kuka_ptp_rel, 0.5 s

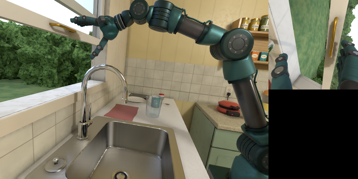R joints -3 23 59 4 36 -1, 800 22 627, 89 -1 -46, 46 1 89, 126, tips 0 -76 144, 35 74 147, 12 75 146, -12 74 147, -35 74 147. Camera 490 602 557, 14 -97 -20, -98 -16 10

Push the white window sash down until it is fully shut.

PTP_REL {A1 -12.54, A2 9.32, A3 -13.68, A4 23.47, A5 -0.05, A6 -5.10}
